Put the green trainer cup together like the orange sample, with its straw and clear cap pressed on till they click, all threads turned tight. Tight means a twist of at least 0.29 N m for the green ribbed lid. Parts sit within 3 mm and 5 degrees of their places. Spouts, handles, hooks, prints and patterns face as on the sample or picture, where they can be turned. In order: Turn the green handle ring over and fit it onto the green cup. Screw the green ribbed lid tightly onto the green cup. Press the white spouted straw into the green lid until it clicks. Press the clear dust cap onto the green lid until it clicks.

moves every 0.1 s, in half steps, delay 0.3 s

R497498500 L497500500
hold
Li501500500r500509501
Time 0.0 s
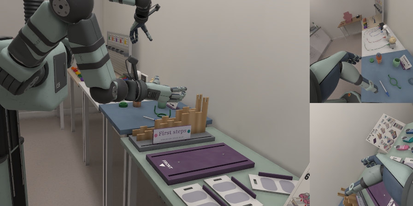C517 R512552467541491591589528463081t513490603i518589604m503590605r489590602e452497406 L484527602537589526576487436081t513510603i518411604m503410605r489410602e427474552

Lm501500500r500536496
Li502500500m502500500r502554473
Lr502546457
Lr502523461
hold
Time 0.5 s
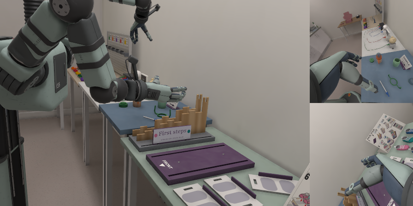C517 R512551467541491591589528463081t513490603i518589604m503590605r489590602e452496406 L484527602537589526576487436081t513510603i519411604m504410605r489444598e427474552

Lr500501493
Lr500500495
hold
Ri501500500r500491501
Rm501500500r500464495
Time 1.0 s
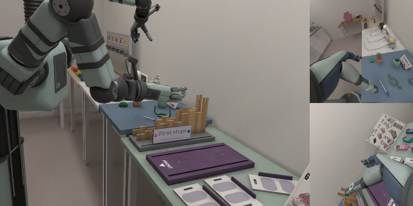C517 R512551467541491591589528463081t513490603i518589604m503590605r489590602e452496406 L484527602537589526576487436081t513511603i520411604m505411605r491467558e427474552

Ri502500500m502500500r502446473
Rr502455456
Rr502478459
Rr501496477
hold
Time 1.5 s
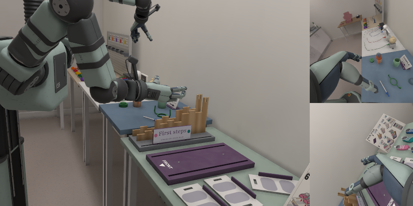C517 R512551467541491591589528463081t513490603i519589604m505590605r490545590e452496406 L484527602537589526576487436081t513511603i520411604m505411605r491467556e427474552

Rr500500497 Li500502501
R498500499 L497500500500502500500t500496501i500506501m500504500
R498502499502498501500 L499502502503508500500t500495501i500506501m500505500
R498504499502496504500 L500508503509516501500t500496501m500505500e489494492
R501506498502496504500 L502514504512522504500t500497501i500499500m500501500e483492485
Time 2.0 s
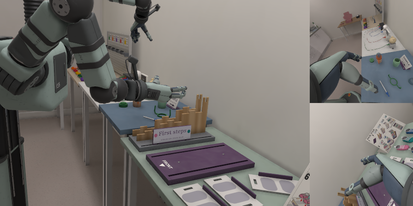C517 R513551467541491591589528463081t513489603i520589604m505590605r491534556e452496406 L484528602537589526575487436081t513510603i520413605m505411605r491467556e427474552

R504510495504494505500 L505520506514528505500t500488502i500505501m500505501r500499499e483494485
R506514495503494507500 L510528510515532506500t500498500i500501500m500502500r500499500e488496496
R508518496503494507500 L513536512515534506500t500492501i500504500m500504500r500500499
R508520496504494505500 L515542513514534508500t500483501i500508501m500510500r500500498
R509522494505494506500 L517546517516534509500t500503499i500498500m500499500r501500500
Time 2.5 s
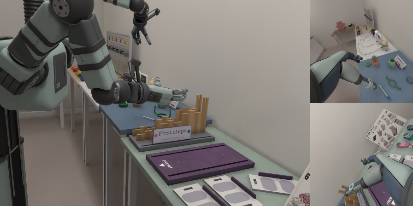C517 R514554466537491593589533468081t513489603i520589604m505590605r491534556e452497405 L486532604539588527560498420068t513500606i520420606m505418606r491466555e423473551

R510522493505492506500 L519550519515532511500r500500501
R512524494504492505500 L520554517513532512500i500494499
R512524494503494507500 L521556518513532512500r500500501
R512524494503496507500 L522560521512532511500
R510524493504494505500 L522562524511534513500t500501500
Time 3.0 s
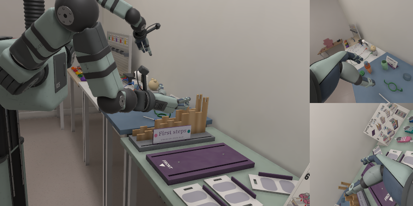C517 R517560465531489594589539475081t513489603i520589604m505590605r491534556e456502404 L492546608539588526531514406071t513501605i520418606m505418606r492466555e425474556

R509524494504494505500 L524564522509534514500
R510524493504496505500 L525564523509532514500
R512524494504496505500 L526566522508532516500
R512524494504494505500 L526566522507532515500
R512524494502494504500 L525566523505534516500
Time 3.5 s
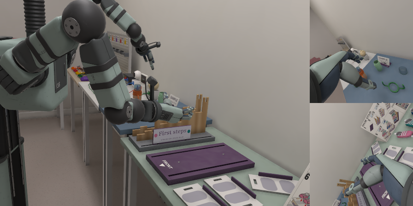C517 R520567463527488595587545481081t513489603i520589604m505590605r491534556e459508403 L498563614535591523499525403074t513504605i520418606m505417606r492466556e434480564

R510524493502494504500 L524566522505534516500
R509524494504494505500 L522564521503532517500
R510524493504496505500 L523562519501532516500
R510524493504496505500 L523562519500534517500
R510524493504494505500 L521560518500534517500
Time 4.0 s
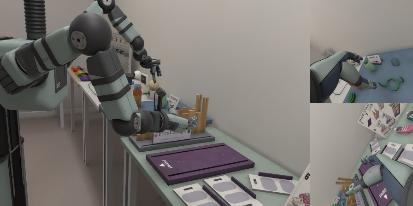C517 R524573462523487596586549486081t513489603i520589604m505590605r491534556e462513403 L505580619528594518468527409074t513504605i520418606m505417605r492466556e441487572

R510526493503494507500 L517558517498534516500
R510526493503494507500 L517556515498534516500
R512524494504494505500 L515554513498534516500
R513522492504494505500 L516550512497534515500
R511522491504494505500 L512548511495534514500
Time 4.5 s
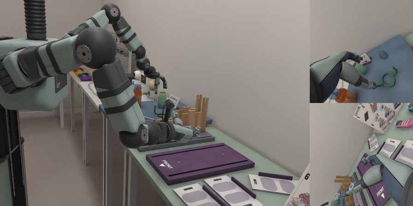C517 R528581460518485597583555493081t513489603i520589604m505590605r491534556e465522402 L511598624516598509436517425074t513504605i520418606m505417605r492466556e447500583

R510522493505494506500 L510546510495534514500
R506520495504494508500 L510542507495534514500
R506518495503494507500 L506538505495532514500
R506514495504494505500 L503530502496522509500
R504510495504494505500 L500522500498510503500
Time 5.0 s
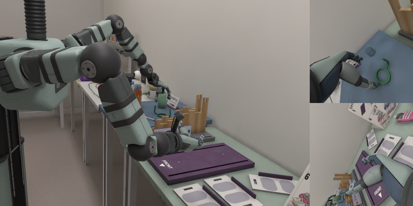C517 R531587458513482597580560500081t513489603i520589604m505590605r491534556e467530402 L515612627503600502414504449074t513504605i520418606m505417605r492466556e450512589

R501506496504494505500 L498514499
R500502497 L497508498
R498502499502498501500 L497504498
hold
hold
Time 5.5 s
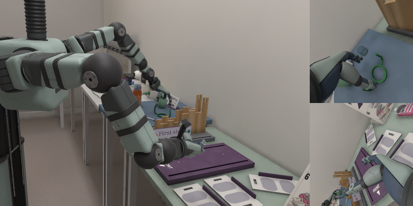C517 R533590457509480598577563505081t513489603i520589604m505590605r491534556e468534402 L515618628499600499409499459074t513504605i520418606m505417605r492466556e451518591

hold
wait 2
R497496498 L497494498
hold
hold
R496498499
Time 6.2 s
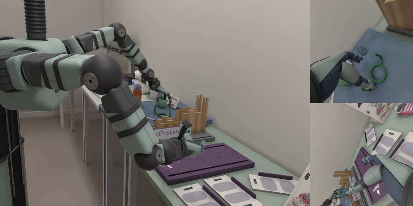C517 R533590457509480598577564506081t513489603i520589604m505590605r491534556e468534402 L515618628499600499409499459074t513504605i520418606m505417605r492466556e452518591

hold
L497502498
L495520494
L494538491
L495544494500502500500
L496538495
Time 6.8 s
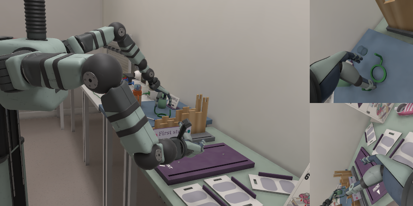C517 R532590457509480598577564506081t513489603i520589604m505590605r491534556e468534402 L515619627499600499409499459074t513504605i520418606m505417605r492466556e452519591

L497528498
L497518498
L497508498
hold
hold
